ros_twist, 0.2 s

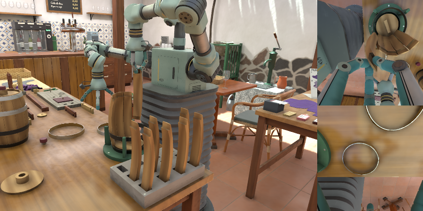R 391 -232 149, -1 0 -100, -50 -87 0, 142, tips 0 -108 127, 96 55 129, -95 55 129. L 317 22 372, -10 -6 -99, 86 50 -11, 4, tips 0 14 147, 5 -5 144, -5 -5 144. Base. Camera 966 925 545, -63 -72 -30, -76 65 3

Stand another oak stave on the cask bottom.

right_twist: {linear: {x: 0.000, y: 0.000, z: 0.000}, angular: {x: 0.00, y: 0.00, z: 0.00}}
right_gripper: {position: 0.142}
right_thumb: {thumb_x: 0.000, thumb_y: 0.000, thumb_z: 0.000}
right_index: {index_x: 0.000, index_y: 0.000, index_z: 0.000}
right_middle: {middle_x: 0.000, middle_y: 0.000, middle_z: 0.000}
left_twist: {linear: {x: 0.010, y: -0.003, z: -0.129}, angular: {x: 0.00, y: 0.00, z: 0.00}}
left_gripper: {position: 0.011}
left_thumb: {thumb_x: 0.000, thumb_y: 0.000, thumb_z: 0.000}
left_index: {index_x: 0.000, index_y: 0.000, index_z: 0.000}
left_middle: {middle_x: 0.000, middle_y: 0.000, middle_z: 0.000}
cmd_vel: {linear: {x: 0.000, y: 0.000}, angular: {z: 0.00}}
